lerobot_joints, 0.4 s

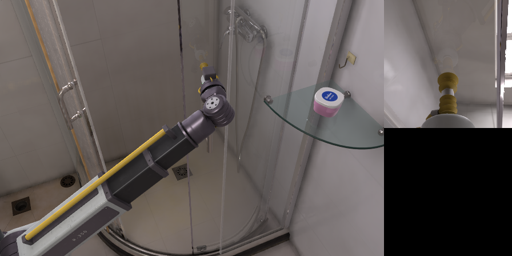R joints -2 118 116 87 83 -77 -61, 693 210 1241, 21 98 0, -98 21 0, 0. Torso joints 418. Camera 320 -653 1958, 25 65 -72, 92 -38 -3
{"j1.pos": -2.2, "j2.pos": 118.3, "j3.pos": 116.5, "j4.pos": 86.8, "j5.pos": 83.2, "j6.pos": -77.4, "j7.pos": -61.3, "grip.pos": 0, "t1.pos": 417.7}

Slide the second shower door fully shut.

{"j1.pos": -5.1, "j2.pos": 121.2, "j3.pos": 85.7, "j4.pos": 56.5, "j5.pos": 77.9, "j6.pos": -71.0, "j7.pos": -56.8, "grip.pos": 0, "t1.pos": 417.5}
